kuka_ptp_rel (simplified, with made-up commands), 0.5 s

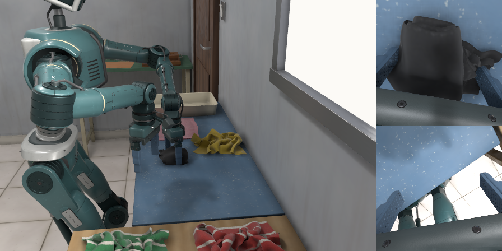R joints 93 82 -105 137 -98 81 -99, 292 -299 934, 0 1 -100, -43 -90 -1, 110. L joints 81 5 -110 90 80 -69 -77, 387 -39 816, 1 0 -100, -27 96 -1, 110. Torso joints 417. Base. Camera 314 -1292 1428, 10 93 -37, 99 -11 -2

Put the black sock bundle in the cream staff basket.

R: PTP_REL {A1 0.08, A2 0.05, A3 0.06, A4 0.08, A5 0.08, A6 0.09, A7 0.02}
L: PTP_REL {A1 0.19, A2 -0.10, A3 -0.04, A4 0.26, A5 -0.11, A6 -0.33, A7 0.40}
L: GRIP(84.9)
